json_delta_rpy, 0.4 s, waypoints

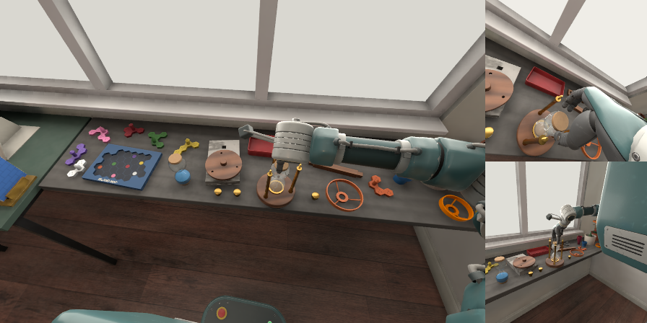R 509 -39 177, 1 1 -100, 98 -20 0, 49, tips 15 15 125, 24 79 125, 6 79 126, -10 40 66, -21 39 59. Base. Camera 127 10 664, 59 11 -80, 18 -98 0

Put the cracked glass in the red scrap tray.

{"arm": {"position": {"x": -0.5, "y": -0.4, "z": -13.8}, "rotation": {"roll": -0.1, "pitch": 0.0, "yaw": 0.0}, "thumb": {"thumb_x": 0.1, "thumb_y": 0.1, "thumb_z": 0.0}, "index": {"index_x": 0.0, "index_y": 0.1, "index_z": 0.0}, "middle": {"middle_x": 0.0, "middle_y": 0.1, "middle_z": 0.0}, "ring": {"ring_x": -0.1, "ring_y": -0.1, "ring_z": -0.4}, "little": {"little_x": 0.3, "little_y": 0.0, "little_z": 0.0}}, "base": {"forward": 0.0, "left": -0.1, "turn_left": 0.0}}
